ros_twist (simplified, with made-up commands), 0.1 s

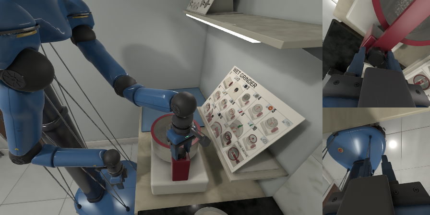R 204 -217 -16, -1 0 -100, 0 -100 0, 26. L 495 -272 281, 0 0 -100, 88 47 0, 48. Base. Camera 409 -620 758, 4 80 -59, 100 -8 -4

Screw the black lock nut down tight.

right_twist: {linear: {x: 0.000, y: 0.000, z: 0.000}, angular: {x: 0.00, y: 0.00, z: 0.00}}
right_gripper: {position: 0.026}
left_twist: {linear: {x: 0.004, y: -0.004, z: -0.004}, angular: {x: 0.00, y: 0.00, z: 0.03}}
left_gripper: {position: 0.008}
cmd_vel: {linear: {x: 0.000, y: 0.000}, angular: {z: 0.00}}
